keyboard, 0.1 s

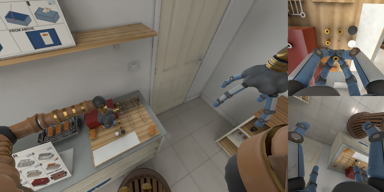R 436 377 299, 0 100 0, -99 0 -12, 195, tips 0 -110 179, 109 0 179, 0 109 179, -109 0 179. L -269 783 393, 0 100 1, 96 0 -29, 12, tips 0 15 178, 16 -1 179, -1 -17 178, -16 1 179. Base. Camera 906, 0 75 66, 100 0 0

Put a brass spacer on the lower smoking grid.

L> a21 r8 w5 q1 x12
